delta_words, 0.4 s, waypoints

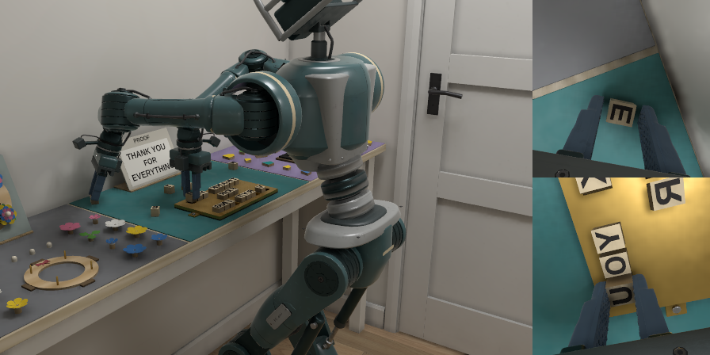R -203 572 1598, 0 100 0, 82 0 -57, 23. L -475 581 1618, -32 94 -13, -38 0 93, 35. Base. Camera 609, 0 31 95, 100 0 0

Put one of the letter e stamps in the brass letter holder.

R down 10 tipaway 0 close 10 L down 3 away 1 tipaway 0 close 18 B500500500
